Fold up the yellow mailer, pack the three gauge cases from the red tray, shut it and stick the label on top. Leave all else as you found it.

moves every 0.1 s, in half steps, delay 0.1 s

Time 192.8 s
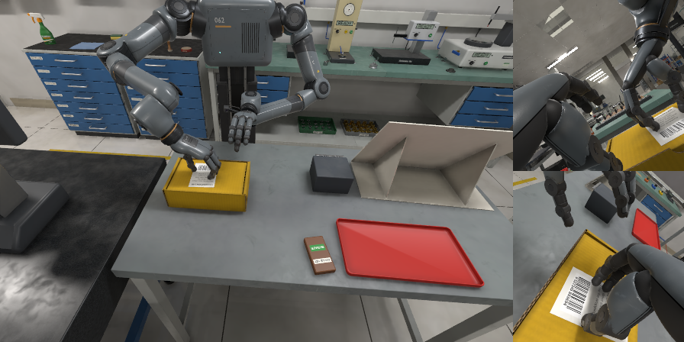C542 R463625389501600506600500491042t517518624i526575625m506577624r485575621e388566457 L491611404485566426502575566079t517501624i528406625m506406625r483406621e574605504

R496490505t500501500i500499500m500500501 L597470457518514509500e579434500
R498484521t501505499i500497499m500499500 L572476465513510507500
R501488538t500501500i500499500 L548484480509506504500
R500504534t500499500i500501500m500499500 L523490493
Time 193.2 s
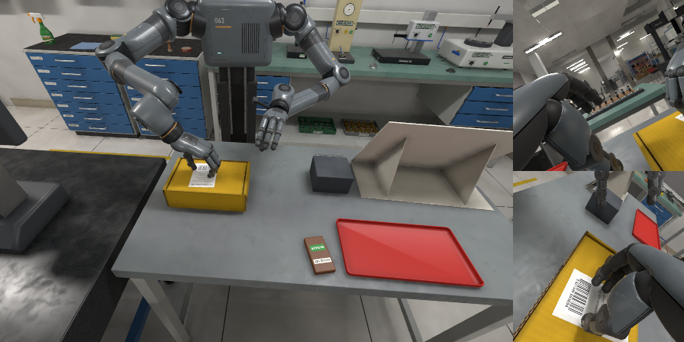C542 R462623391500600507600500491039t517519623i526574625m506576624r485575621e386565458 L510606395473573437504566575080t517502624i528406625m506406625r483405621e590592504

R498516519
R501524506
R502526499 L501504497
hold
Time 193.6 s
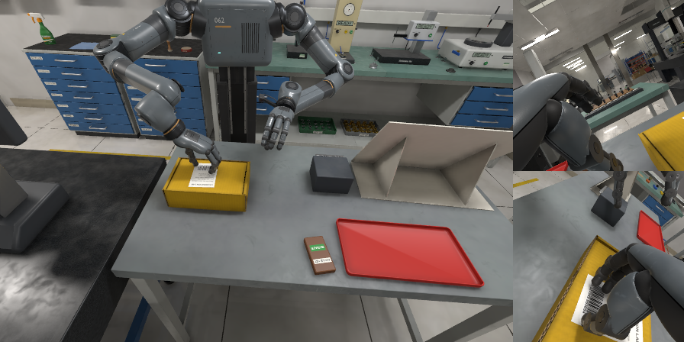C542 R462625396500600506600500490040t517519623i526575625m506575624r485575621e383566460 L513604395472574439505565576080t517502624i528406625m506406625r483405621e592589504

R497516499m500503501
R497500499t500501500m500503502
R497486499m500504502e496486497
R500486500
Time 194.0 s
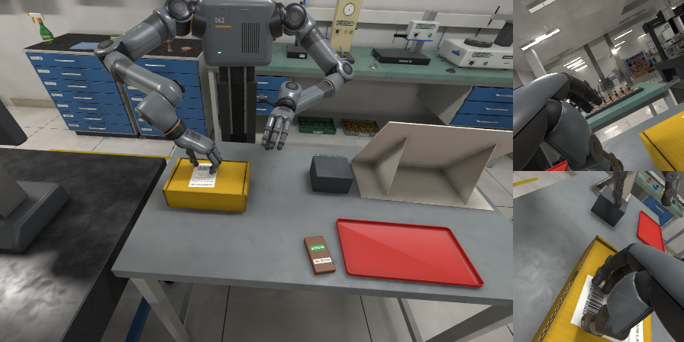C542 R463625396500600506600501490040t517518623i526575625m506574624r485575621e384566460 L513605394472574439505565576080t517502624i528406625m506406625r483405621e592589504

R501490502m500501500
Rm500499499
hold
Rm500499500
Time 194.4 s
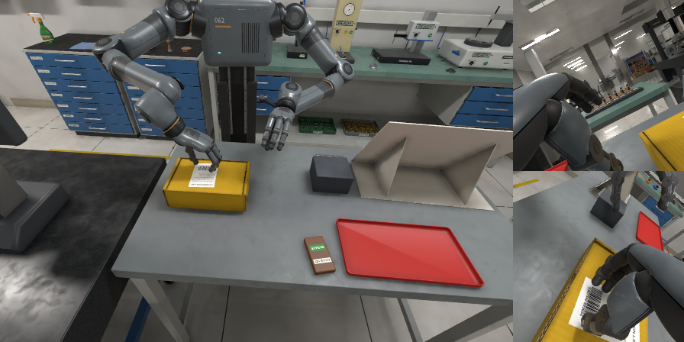C542 R463623396500600507600501491041t517518623i526575625m506576625r485575621e383564460 L513605394472574439505565576080t517502624i528406625m506406625r483405621e592589504

hold
L499500503
R500500500 L498498505
L500498504
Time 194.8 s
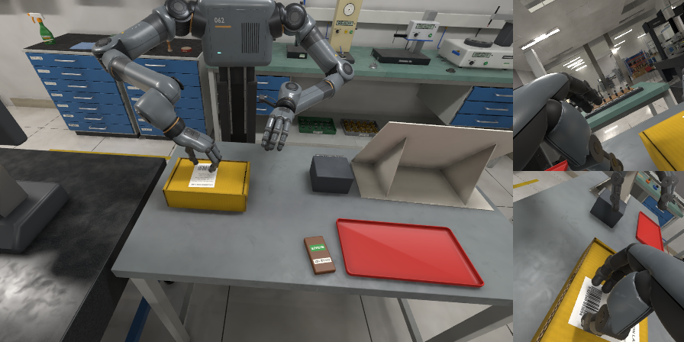C542 R463623396500600507600500491040t517519623i526575625m506575625r485575621e383564460 L513605394472574439505565576080t517502624i528406625m506406625r483405621e592589504

hold
hold
R500484500t500497500i500502500m500502500r500502500
R496464500t500492500i501508500m500508500r499508500
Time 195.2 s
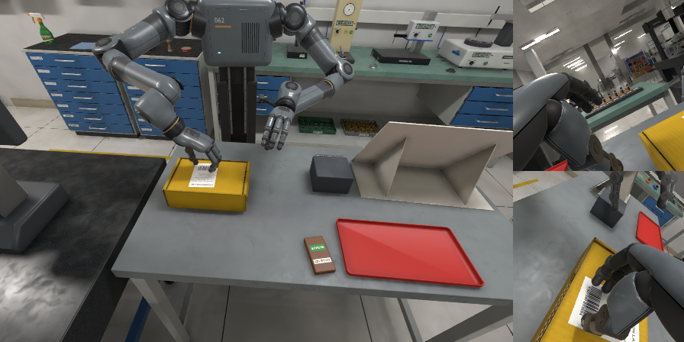C542 R462623395500600507600500491040t517519623i526575625m506575625r485575621e383564460 L513604395472574439505565576080t517502624i528406625m506406625r483405621e592589504

R478452500499504498500t500487500i501513500m500513500r499513500
R454448499496506497500t500483500i502517500m500517500r499516500
R425456498495508494500r499513500
R403466496494512492500t500492500
